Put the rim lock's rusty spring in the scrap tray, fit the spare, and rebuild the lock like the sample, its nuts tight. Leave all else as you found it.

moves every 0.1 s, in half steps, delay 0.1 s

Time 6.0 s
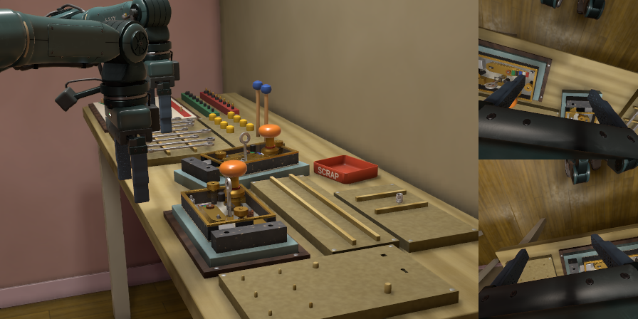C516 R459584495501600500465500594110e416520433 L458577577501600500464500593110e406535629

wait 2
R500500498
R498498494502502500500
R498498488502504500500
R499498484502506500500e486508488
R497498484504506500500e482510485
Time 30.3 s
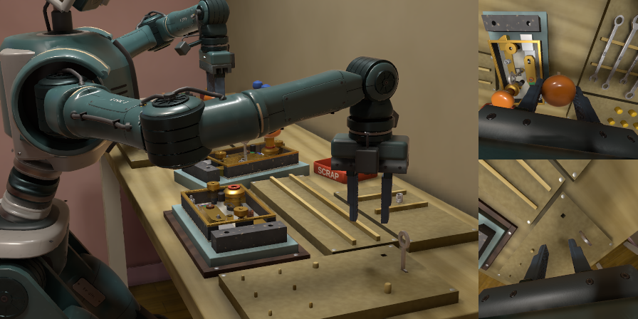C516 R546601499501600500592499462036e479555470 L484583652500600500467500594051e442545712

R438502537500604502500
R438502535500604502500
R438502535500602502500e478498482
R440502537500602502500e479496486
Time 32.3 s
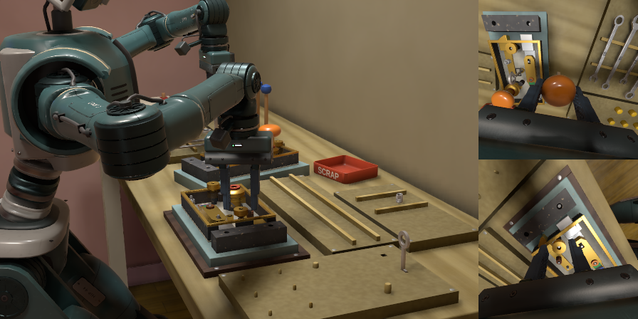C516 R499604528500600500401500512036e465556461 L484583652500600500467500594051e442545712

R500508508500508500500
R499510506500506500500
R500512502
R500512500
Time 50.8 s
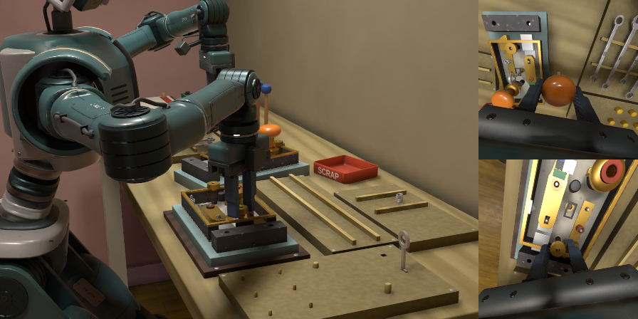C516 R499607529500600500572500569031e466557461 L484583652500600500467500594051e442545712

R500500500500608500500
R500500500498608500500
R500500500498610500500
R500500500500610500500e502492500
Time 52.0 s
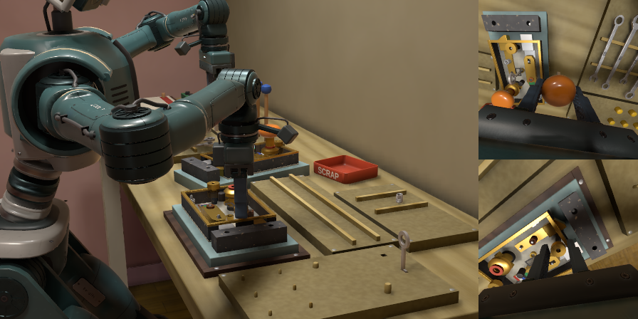C516 R499607529500600500487500401031e466557461 L484583652500600500467500594051e442545712

R500500500500608502500
R500500500500608500500
R500500498498608500500
R500500500498608500500
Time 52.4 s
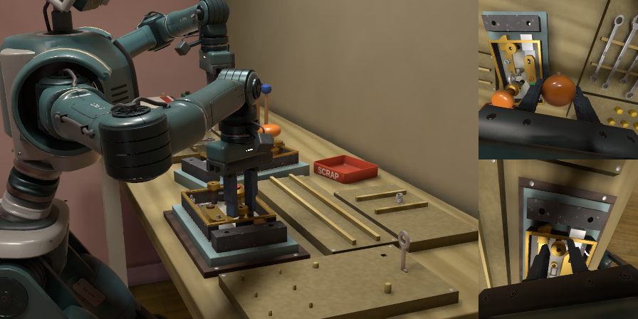C516 R499607529500600500418500442031e466557461 L484583652500600500467500594051e442545712

R500500500500602500500
R500500500500564500500
R498500500500514500482
R500500500500458500500e502494500
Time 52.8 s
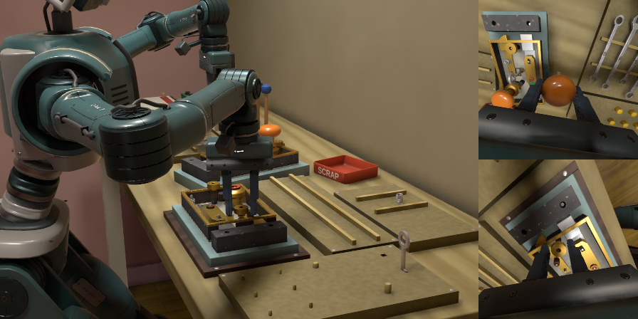C516 R499607529500600500400500504031e466557461 L484583652500600500467500594051e442545712

R500500500500414500500
R500500500500394500500
R500500500500390500500
R500500500502392500500
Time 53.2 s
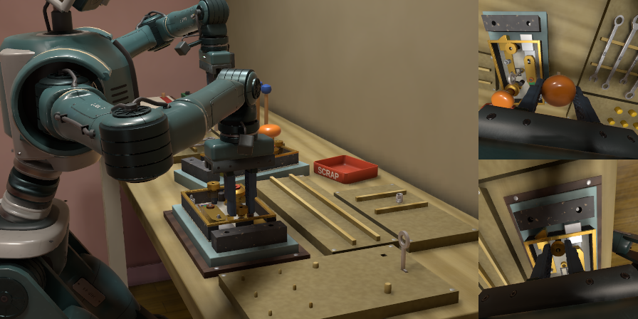C516 R499607529500600499411500455023e467557462 L483583652500600500467500594051e442545712

R500500500502392500500e498496498
R500500500500392500500
R500500500500392500500
R500500500500390502500
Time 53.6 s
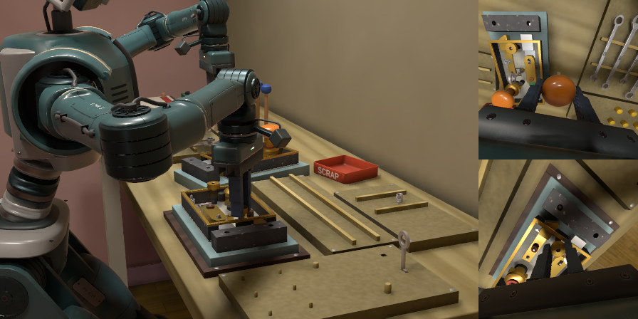C516 R499607529500600499472500404023e467557461 L484583652500600500467500594051e442545712

R500500500502390502500
R500500500502392500500
R500500500500392500500e500496498
R500500500500392502500
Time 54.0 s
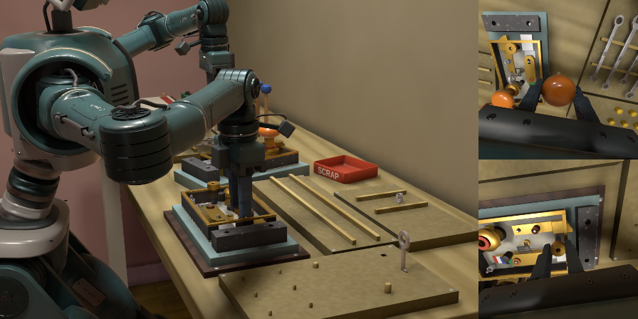C516 R499607529501600500551499414023e466558461 L483583652500600500467500594051e442545712

R500500500502392502500
R500500500502392502500
R500500500500390502500
R500500500500390502500e502496500
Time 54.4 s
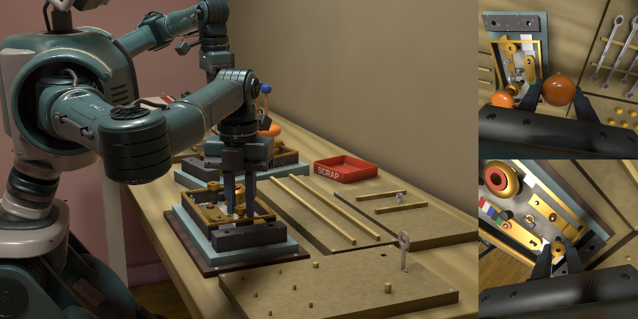C516 R499607529501600500598499479023e466558461 L483583652500600500467500594051e442545712

R500500500500392502500
R500500500500392502500
R500500500500392502500
R500500500500392502500
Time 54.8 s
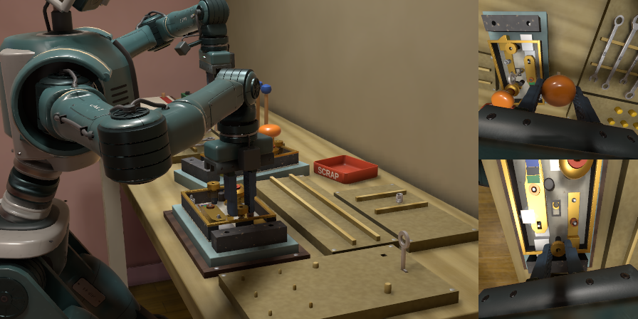C516 R499607529501600500582499558023e466557461 L483583652500600500467500594051e442545712

R500500500500390502500e502496500
R500500500500390502500
R500500500500392500500
R500500500500392500500
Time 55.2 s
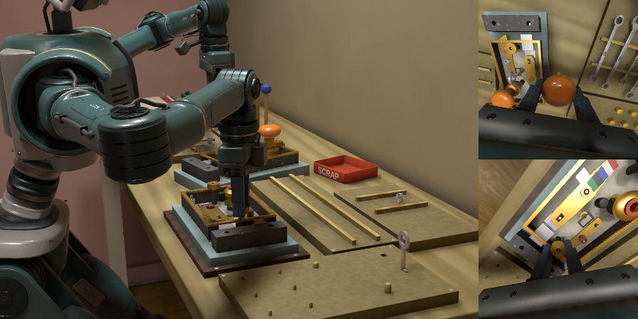C516 R499607529500600500523500597023e466557461 L484583652500600500467500594051e442545712

R500500500500392500500
R500500500500392500500e502496502
R500500500500398500500
R500496500500436500500
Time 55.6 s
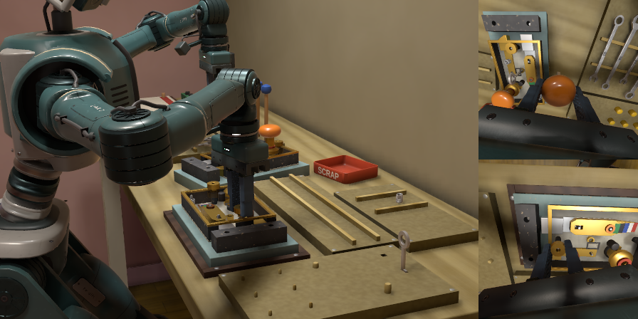C516 R499607529500600500437500577023e466557461 L484583652500600500467500594051e442545712

R500494500
hold
R500494500500500500500
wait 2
R500496500
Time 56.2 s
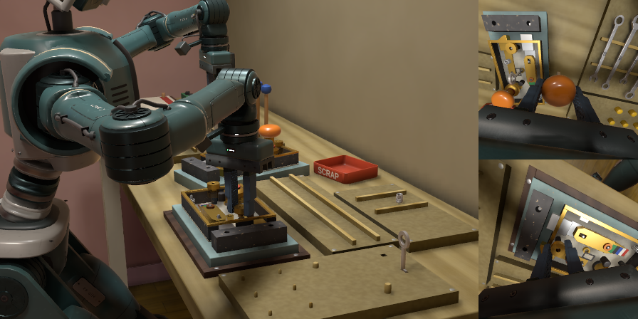C516 R499607529500600500418500557023e466557461 L484583652500600500467500594051e442545712

R500500500500508500510
R500500500500546500508
R500500500500586502500
R500500500500606502500
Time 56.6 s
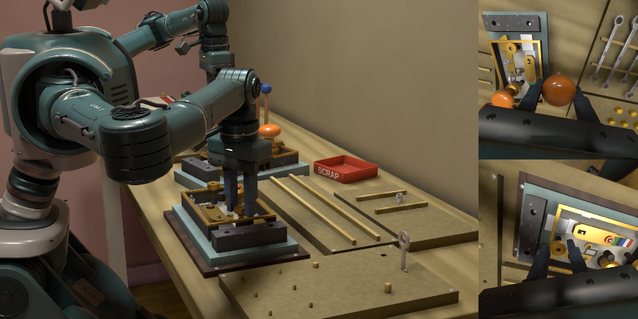C516 R499607529500600500433500575031e466557461 L484583652500600500467500594051e442545712

R498500500498610500500
R498502500498610500500e500496498
R500502500500610500500
R500500500500610500500
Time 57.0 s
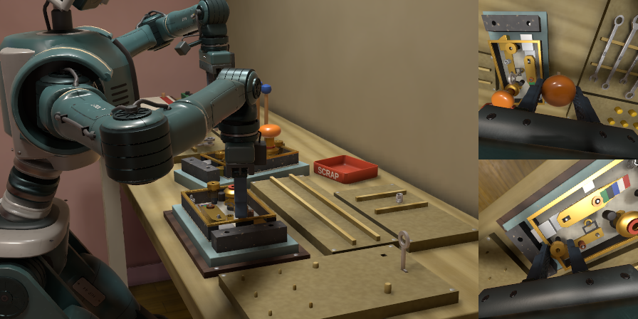C516 R499607529500600500510500600031e467558462 L484583652500600500467500594051e442545712

R500500500500608500500
R500500500500608500500
R500500500500610500500e500494498
R500500500498610500500
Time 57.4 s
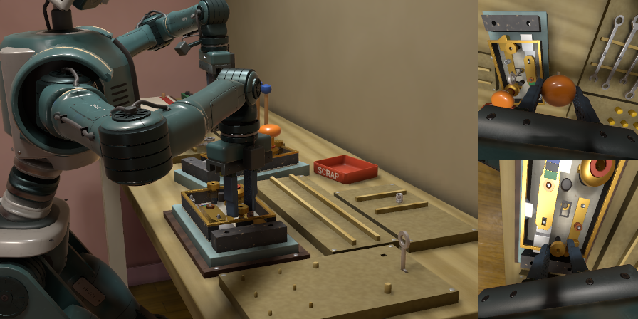C516 R499607529500600501580500560031e466558461 L484583652500600500467500594051e442544713

R500498500498602500500
R500500500500562500500
R500500500500514500482
R500500500500458500500
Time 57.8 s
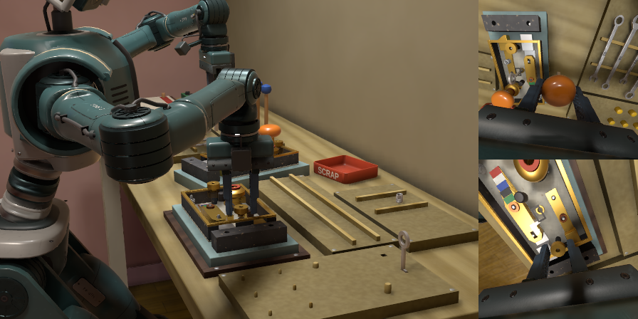C516 R499607529500600500600500507031e466557461 L484583652500600500467500594051e442545712

R500500500502412500500
R500500500502394500500
R500500500502390500500e500496500
R500500500502390500500
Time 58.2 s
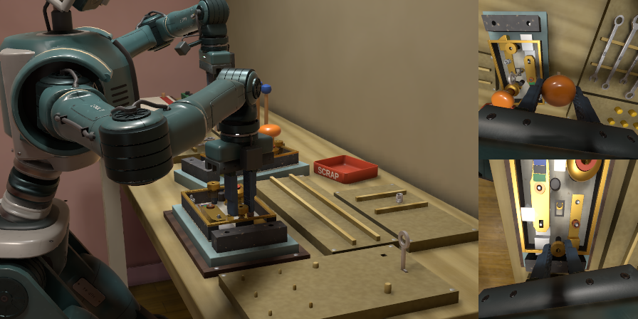C516 R499607529500600500577500564023e466558461 L484583652500600500467500594051e442545712

R500500500502390500500
R500500500502390500500
R500500500502390500500
R500500500502390500500e497496496
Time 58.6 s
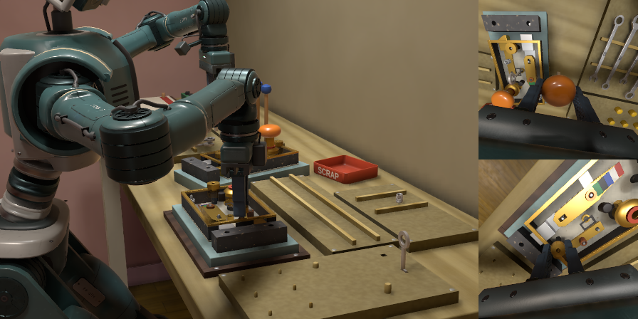C516 R499607529500600500504500600023e467558462 L483583652500600500467500594051e442545712

R500500500502390500500
R500500500502390502500
R500500500502396502500
R500496500502436502500
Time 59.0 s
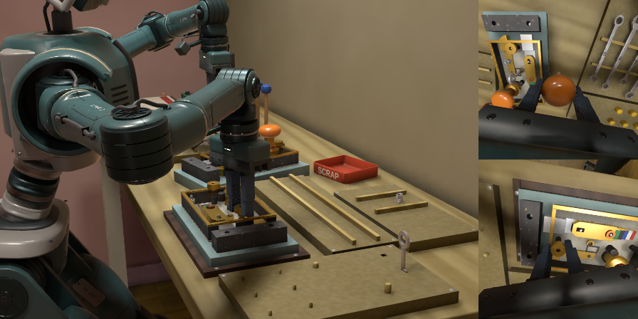C516 R499607529500600499429501570023e467557462 L483583652500600500467500594051e442545712

R500494500502478502500
hold
hold
R500496500
R500500500500508500510
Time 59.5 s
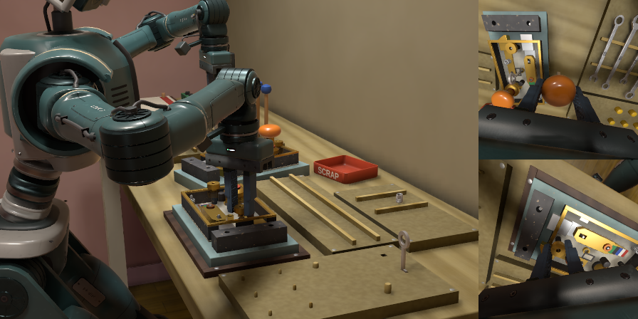C516 R499607529500600500417500556023e467558461 L484583652500600500467500594051e442545712

R500500500500546500508
R500500500500588502500
R500500500500606502500e500494498
R498500500500610500500
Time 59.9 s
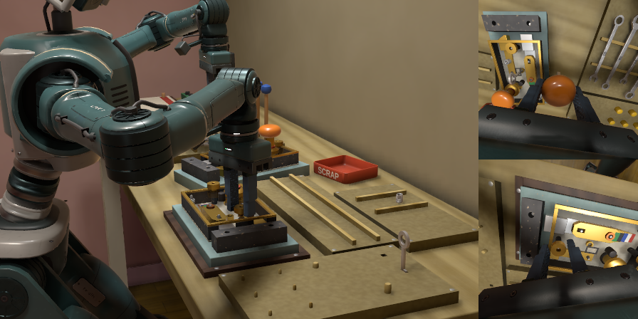C516 R499607529500600500441500581031e467558462 L484583652500600500467500594051e442545712

R498500500500610500500
R500502500500610500500
R500502500500610500500
R500500500500610500500
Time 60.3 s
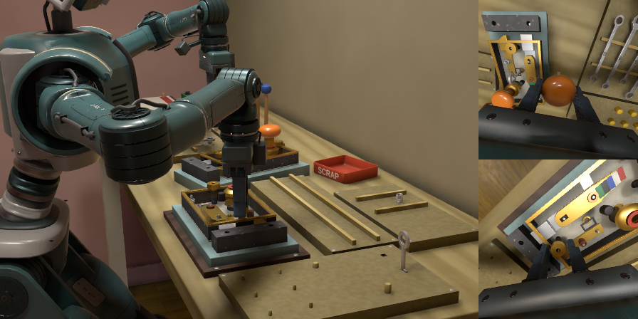C516 R499607529500600500519500598031e466558461 L484583652500600500467500594051e442545712

R500500500500610500500e500492498
R500500500500610500500
R500498500500610500500
R500500500498602500500
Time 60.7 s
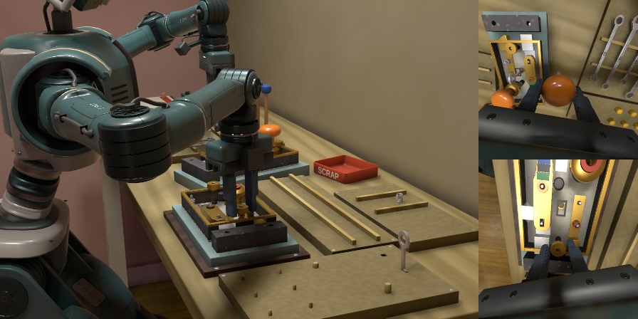C516 R499607529500600501586500552031e466557461 L484583652500600500467500594051e442545712

R500500500498564500500
R500500500500516500481
R500500500502458500500
R500500500502412500500
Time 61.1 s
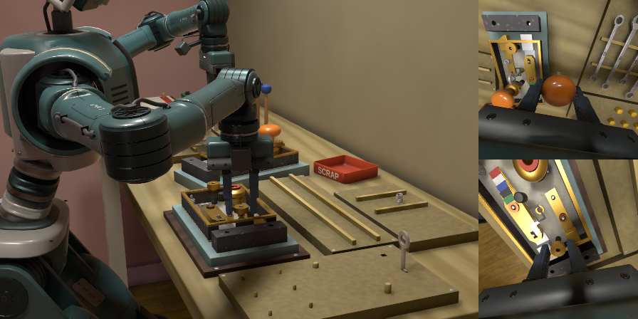C516 R499607529500600500600500506026e466557461 L484583652500600500467500594051e442545712

R500500500500392500500
R500500500500390500500e502496500
R500500500502390500500
R500500500502390500500
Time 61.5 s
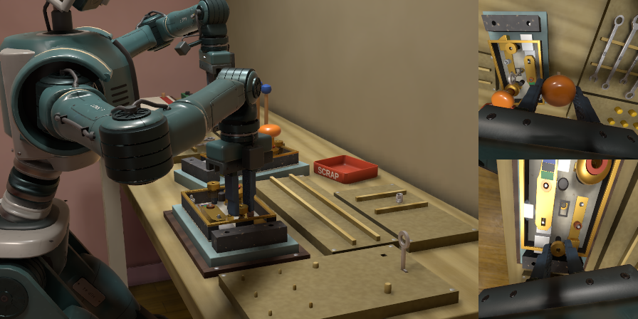C516 R499607529500600500569500572023e466557461 L484583652500600500467500594051e442545712

R500500500500390500500
R500500500500390500500
R500500500500390500500e502496500
R500500500500390500500
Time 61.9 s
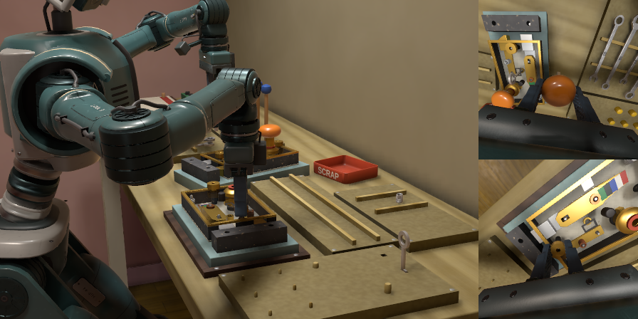C516 R499607529500600500494500600023e466558461 L484583652500600500467500594051e442545712

R500500500500390500500
R500500500500398500500
R500496500500436500500
R498494500
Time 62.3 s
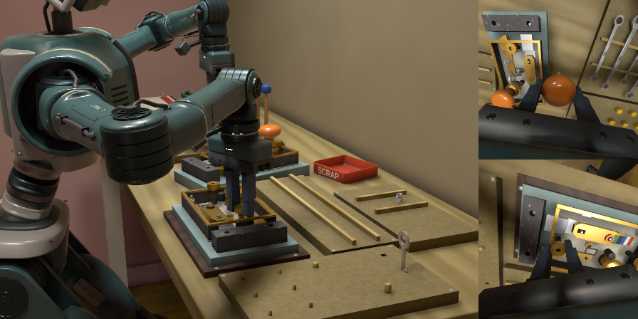C516 R499607529500600500429500571023e467558462 L484583652500600500467500594051e442545712

R500496500500496500500
hold
hold
hold
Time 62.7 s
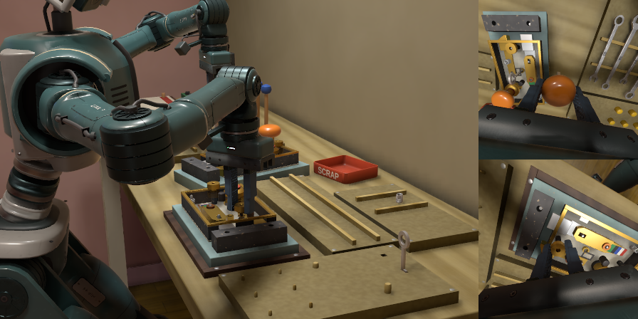C516 R499606529500600500417500556023e467558462 L484583652500600500467500594051e442545712

R500498500
R500494500
R500490500
R500488500500502500500
R502488500500514500500
